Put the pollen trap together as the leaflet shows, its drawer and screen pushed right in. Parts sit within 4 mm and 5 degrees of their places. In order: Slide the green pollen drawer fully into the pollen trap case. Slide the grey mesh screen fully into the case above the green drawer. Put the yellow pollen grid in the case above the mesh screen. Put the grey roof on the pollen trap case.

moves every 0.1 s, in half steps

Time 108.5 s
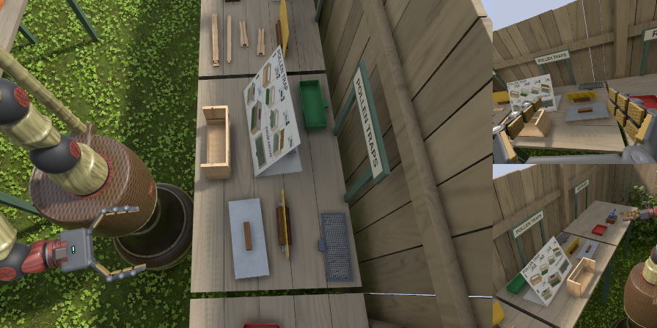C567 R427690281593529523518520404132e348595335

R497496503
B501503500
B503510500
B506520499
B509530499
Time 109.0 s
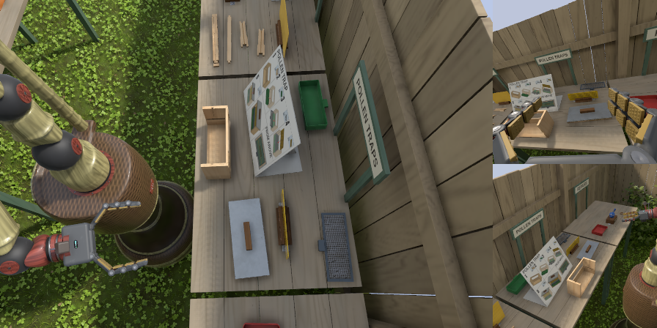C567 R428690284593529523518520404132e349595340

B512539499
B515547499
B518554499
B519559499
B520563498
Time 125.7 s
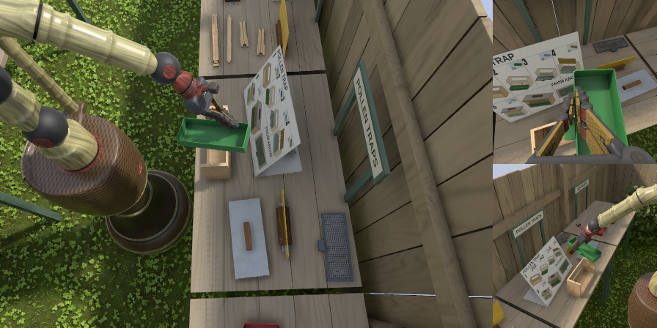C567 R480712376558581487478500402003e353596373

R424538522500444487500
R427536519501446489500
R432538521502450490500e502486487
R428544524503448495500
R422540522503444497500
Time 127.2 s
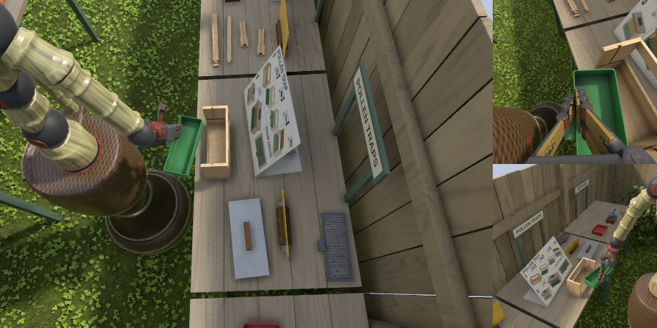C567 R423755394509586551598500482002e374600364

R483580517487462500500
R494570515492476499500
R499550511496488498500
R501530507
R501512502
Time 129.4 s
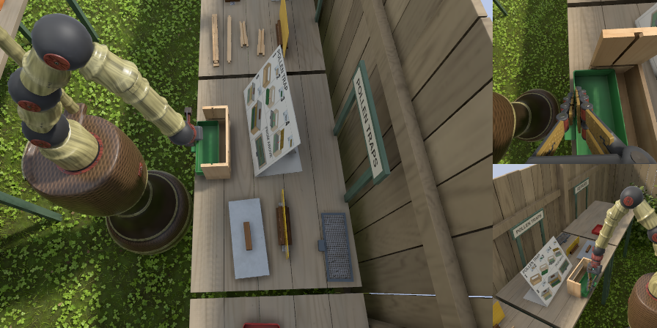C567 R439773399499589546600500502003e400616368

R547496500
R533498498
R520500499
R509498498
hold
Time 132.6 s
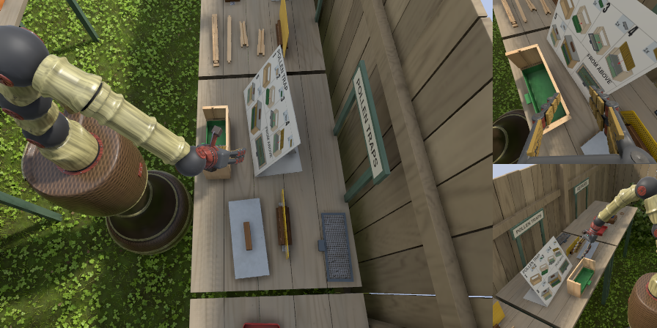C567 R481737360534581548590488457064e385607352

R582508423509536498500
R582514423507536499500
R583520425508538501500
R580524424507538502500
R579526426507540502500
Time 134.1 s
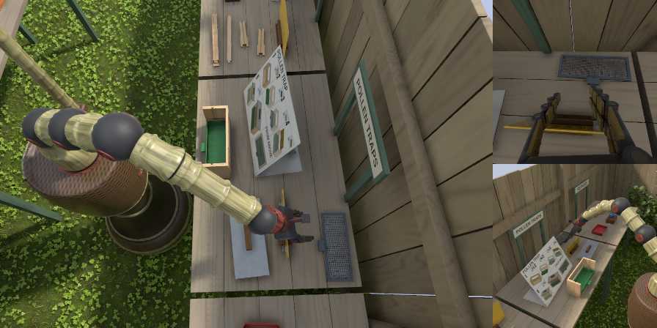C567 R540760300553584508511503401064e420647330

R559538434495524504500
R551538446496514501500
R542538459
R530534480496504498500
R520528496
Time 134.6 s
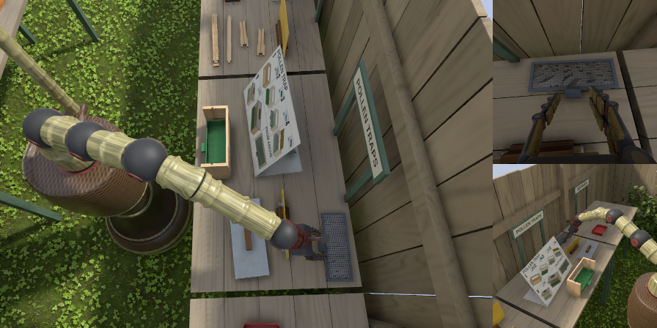C567 R553771286551586500499501400064e429668325

R511520507499500498500
R505512506
hold
hold
R498496504
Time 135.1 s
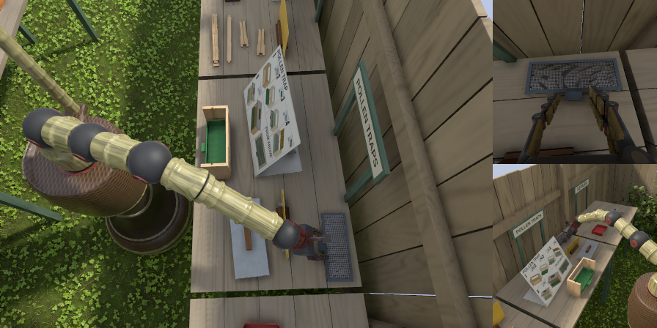C567 R555774286552586500499500400064e430672326

hold
hold
R497498503
R498500504
R501502504
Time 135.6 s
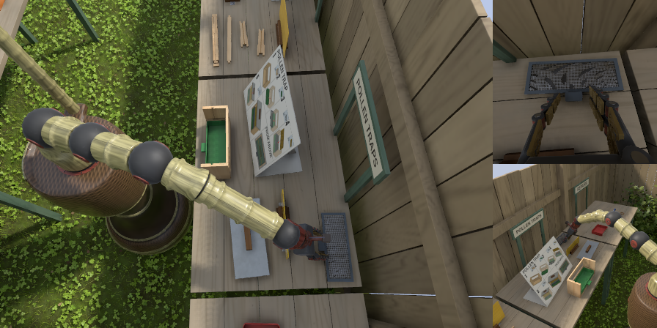C567 R555775287552586500499500400064e430673326

R502504506
R501502507
R500500506500500497500
hold
hold
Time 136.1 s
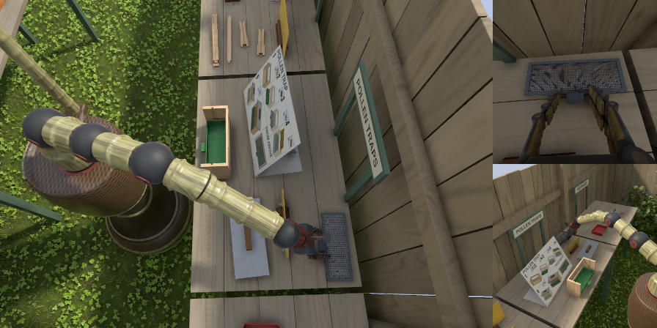C567 R556777287552585500499500400064e431674326

hold
R497496503500500500460
R497496503500500500460
R497496503500500500460
hold
R497494503500500500460
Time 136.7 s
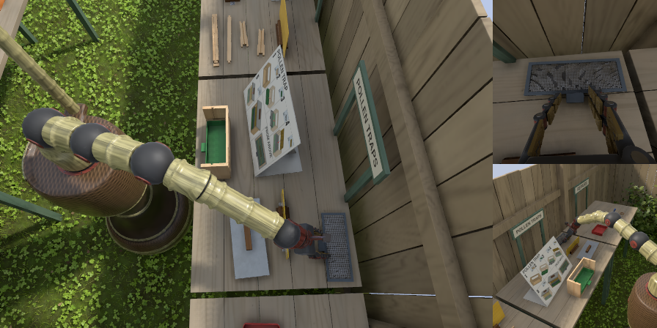C567 R556776287552585500499501400057e431675326

R497494503500500500460
R497496503499500498460
R495496504499500498460
hold
hold
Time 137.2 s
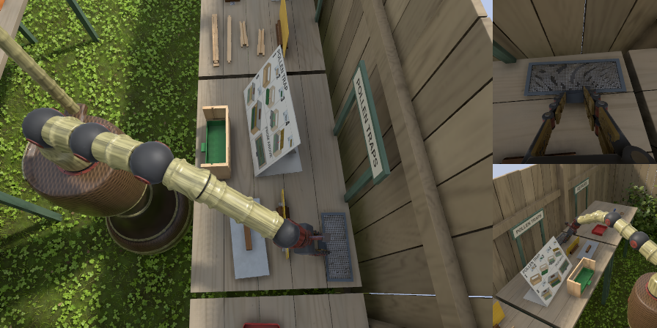C567 R556776287553585500499500400039e431674326

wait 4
R495496504
R497496505
hold
hold
hold
R497488503
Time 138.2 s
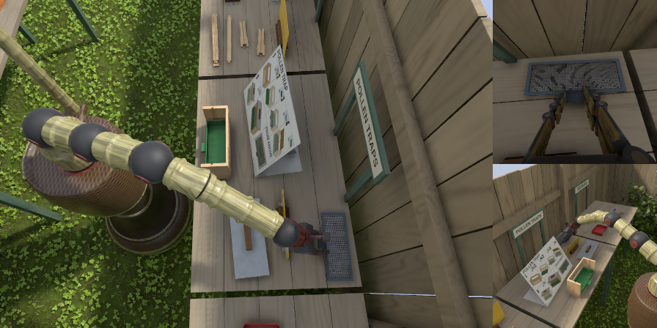C567 R556776288553585500499500400039e431674326

R495478504
R490462506
R479450510
R463440518
R444434527
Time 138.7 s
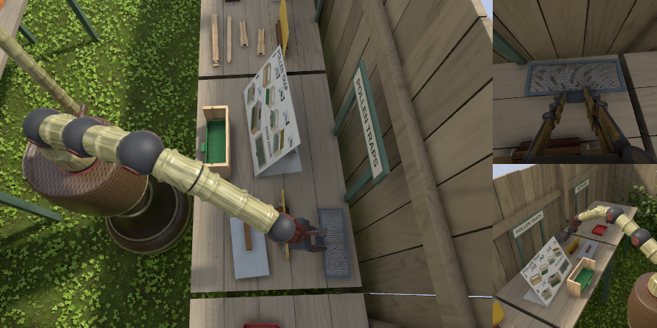C567 R551766290553585499499500400039e427663328

R428434535
R416438540
R410442542
R406444543
R403448546
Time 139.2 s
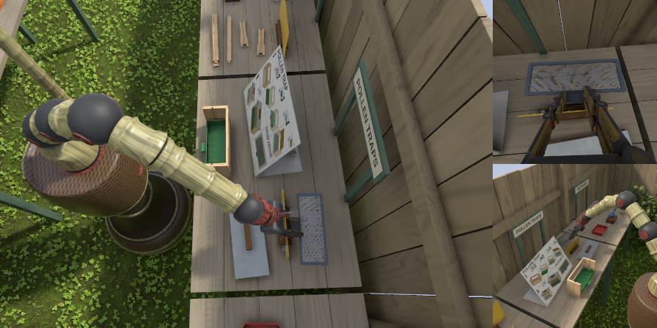C567 R528751300553584499499500400039e413634334

R401452547501498502500
R399456548
R401456547
R399460548
R401460550500498503500
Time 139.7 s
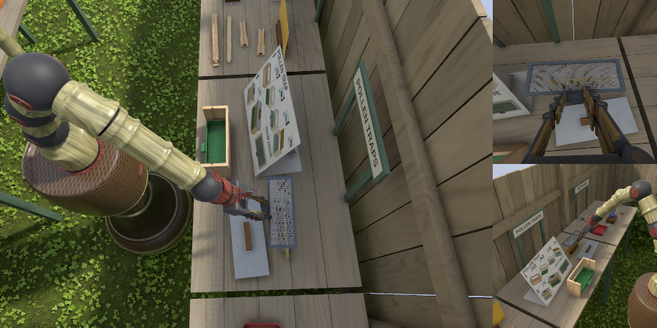C567 R502740312554584499499500400039e393614343

R399464551
R398464550501498502500
R398468550
R399468551501498502500
R398472552
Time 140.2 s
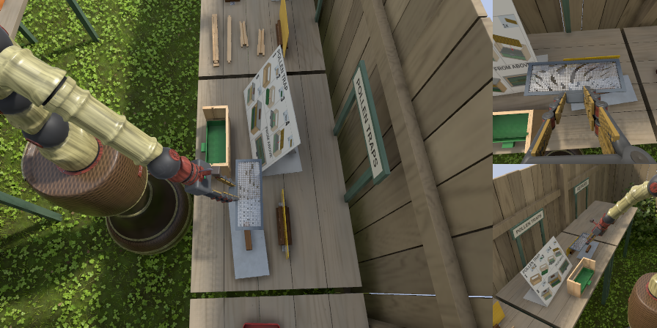C567 R478732324553585500500500400039e371601353

R398474552
R399478554
R400480556501498502500
R400486558
R401490560
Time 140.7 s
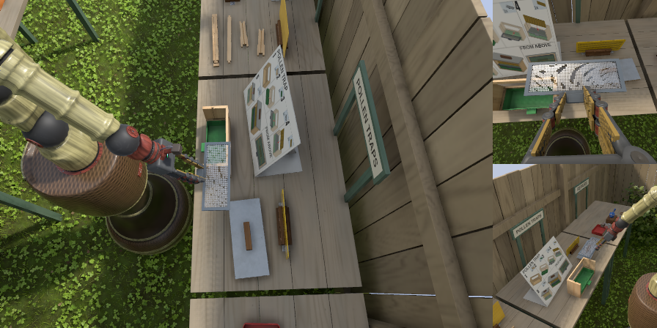C567 R449726340553585500501500400039e346593364

R404496563
R405502564501498502500
R408512568
R413520571
R423534576500498503500
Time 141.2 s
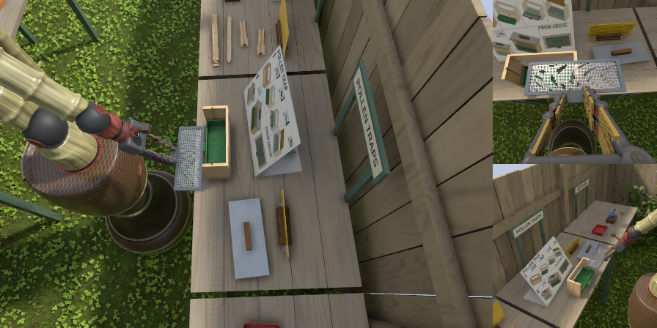C567 R425730358553585500501499400039e322593372

R434548577e448532491
R451562575
R465570574
R483578567
R498580559
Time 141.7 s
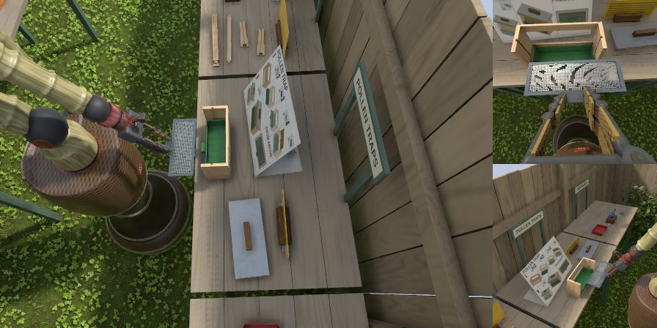C567 R415747376552585499502498400039e324599369

R504574549503498500500
R508564538
R507546523
R506528513
R504512505
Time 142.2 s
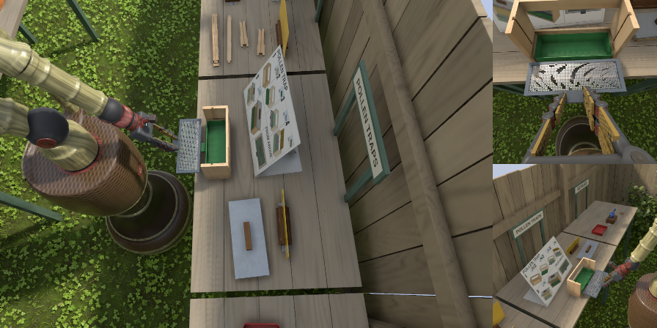C567 R417763385552586501503499400039e336610371

R502504499
hold
R499498498
hold
hold
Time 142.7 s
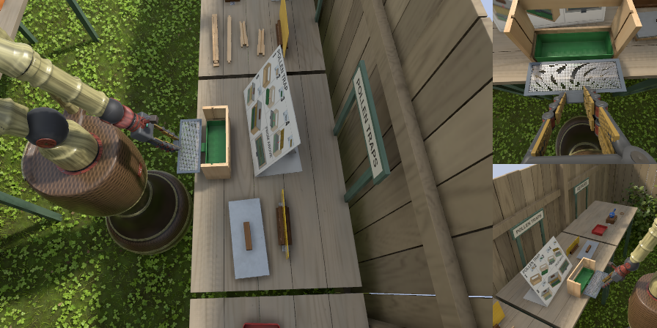C567 R417764385552586501503499400039e337611371

hold
hold
R499496496
R499498493
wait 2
R499496498
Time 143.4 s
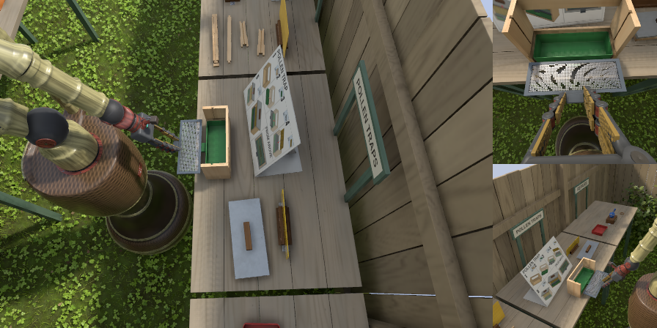C567 R418764385552586501503500400039e336612371

hold
hold
R502496499
R507496499502500499500
R516496500
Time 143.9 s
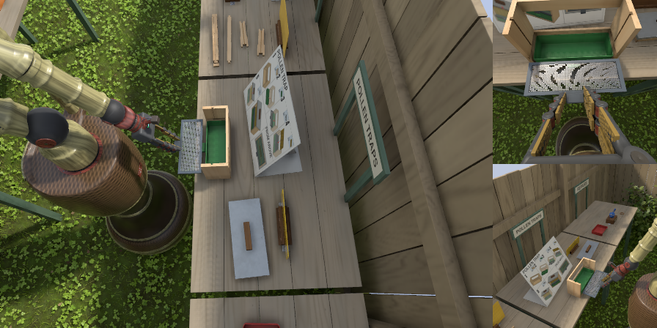C567 R419764385552585501503500400039e337612371

R520494499502500499500
R526494499
R534496500
R547496500
R558496501
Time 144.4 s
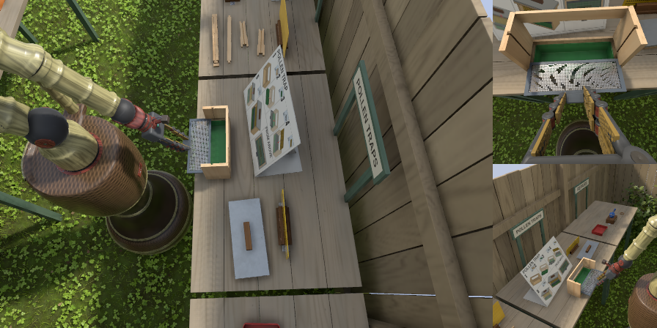C567 R429763385552585502503500400039e342613372

R561496501
R560496499
R552496500
R541496499
R527496498
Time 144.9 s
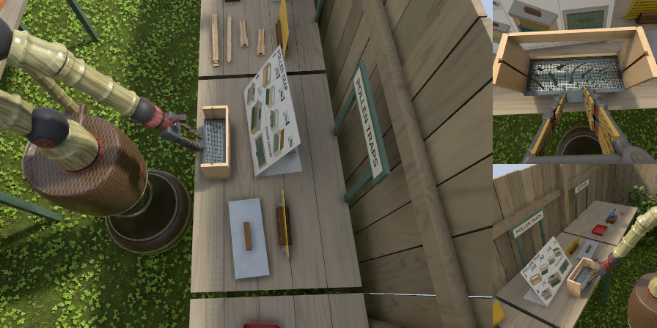C567 R443764386552585502503500400039e354615374

R514496498
R504496499
hold
hold
hold
R499498498500500500512
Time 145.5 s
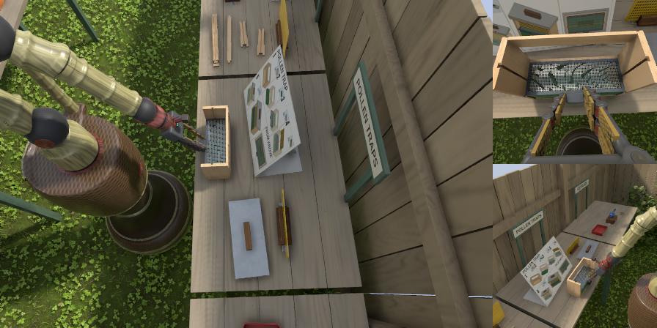C567 R445764386552585502503500400039e355615374

hold
hold
hold
hold
hold
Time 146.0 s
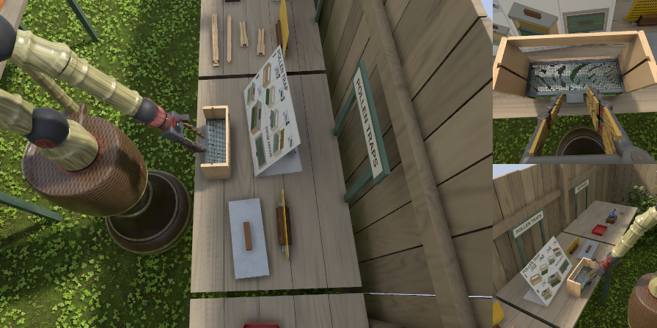C567 R445764386552585502503500400051e356615374

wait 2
R499496498
R497494500
R493490498
R489482496500500500475e489488499
R488464489500502500500
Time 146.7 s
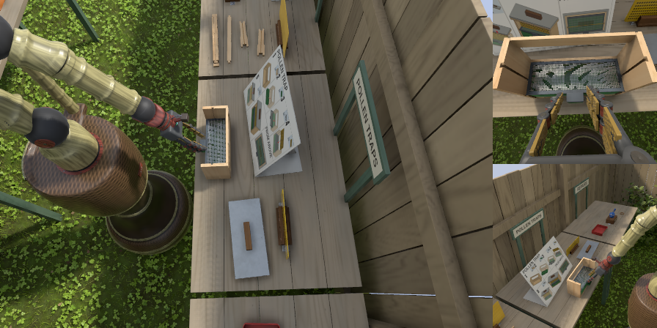C567 R444763386552585502503500400051e354614374

R492448481500504497500
R506438466499512493500
R527430454497522487500
R549432443496534483500
R568440438499542480500
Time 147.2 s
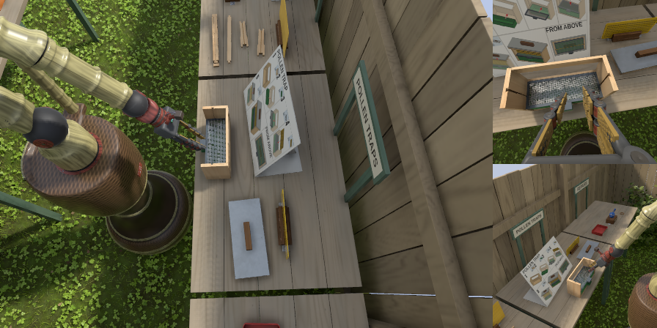C567 R448746377559581492488500401031e351603373

R581452434500548479500
R589462432503550479500
R592474432506550482500
R594484431507550484500
R594496431510550487500
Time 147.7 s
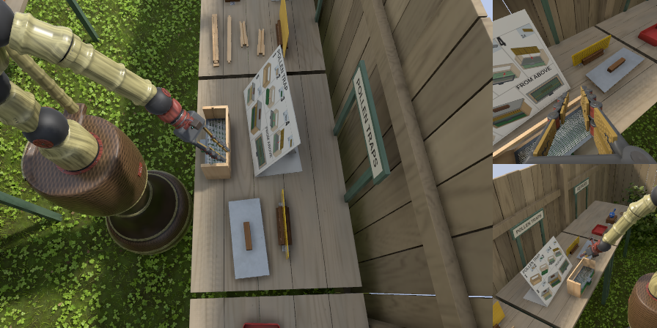C567 R472738360562572469447509415026e366605374

R592502430509550489500
R590508427510550494500
R587512426510550497500
R584516423510550502500
R582520423510548505500
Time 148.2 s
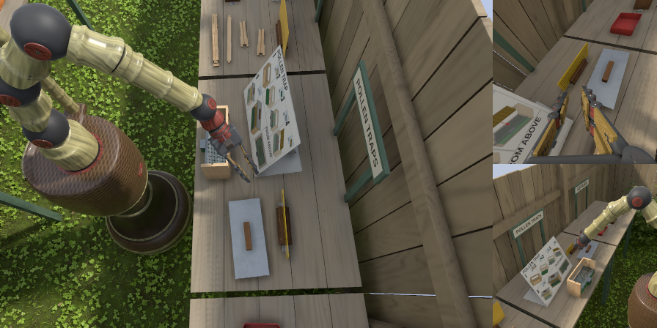C567 R496741341546574451416518448026e392614372

R579524420508548509500
R575524421506546513500
R569526423504544517500
R562526424501538517500
R554528428500528516500
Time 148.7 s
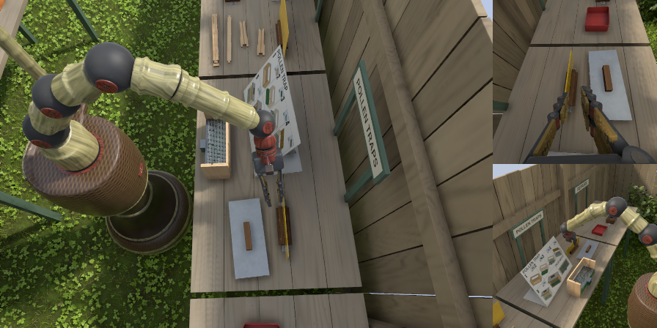C567 R515747323516581443402508484026e419635365

R547528432499520511500
R533532446497510505500
R519538460
R508536478499500498500
R501530489499500498500
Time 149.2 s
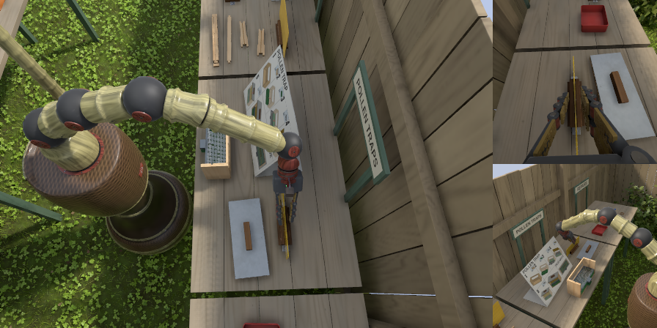C567 R525757309501581442400499497026e430653359

R499524496
R497514497
R499504498
R497500500
hold
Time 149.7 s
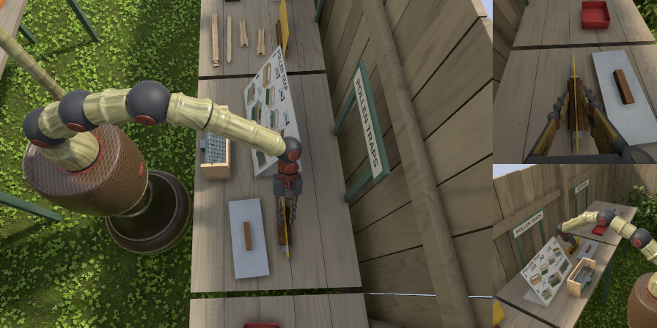C567 R525762307502581441400500497026e431656358

hold
R497496500
hold
hold
R496496501
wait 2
R498496501
hold
R497498500
R496502498
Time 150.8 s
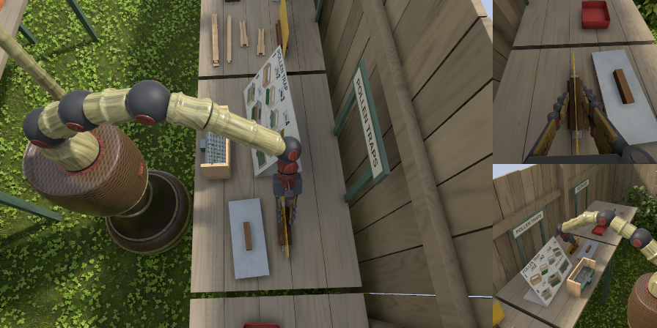C567 R525762308502581441400500497026e431655358

R496506498
R497510497500500497500
R497510497
R496508498
R497502500
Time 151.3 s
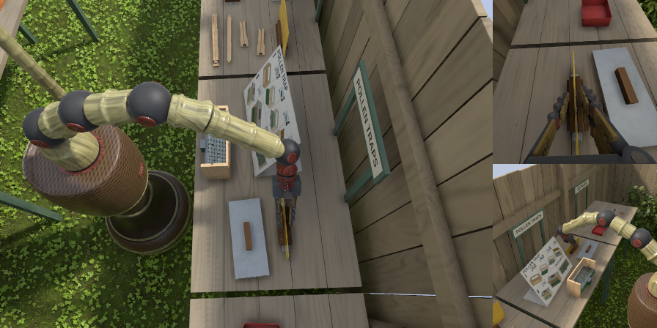C567 R525765307503581441400501497026e432657358

hold
hold
R497496500499498498474
hold
R497498500500500500500
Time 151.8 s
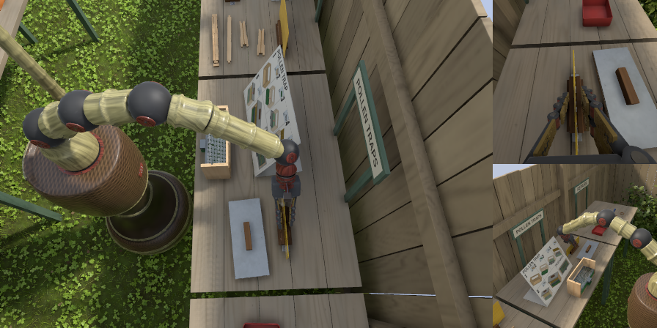C567 R525766307503581441400502496026e432656358

hold
hold
hold
hold
hold
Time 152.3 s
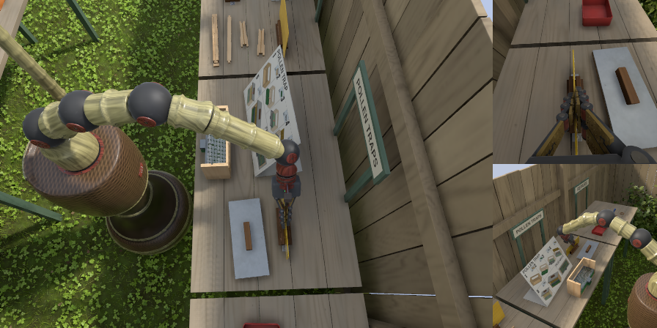C567 R525766307503581441400501497003e432657358

hold
hold
R498494501
R497492500
R497486500
R497480500
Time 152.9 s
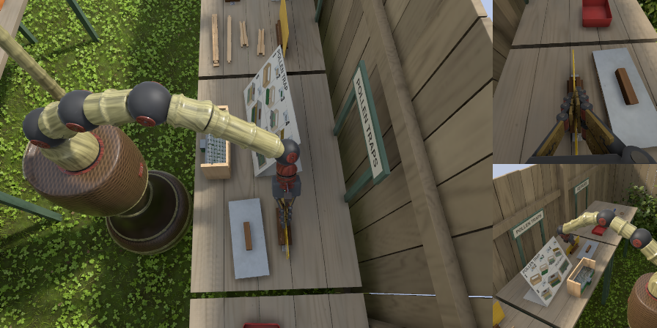C567 R525765307503581441400501497002e431656358

R496466501
R496454501
R491436505
R483428511
R471422527
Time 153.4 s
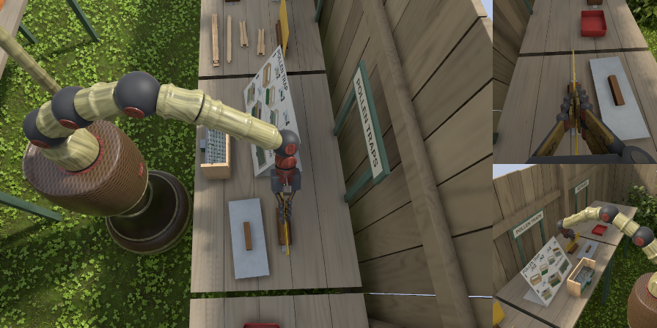C567 R523750309504581441400502496002e427648359

R454426544
R440432562
R433440572
R428452579
R426462583
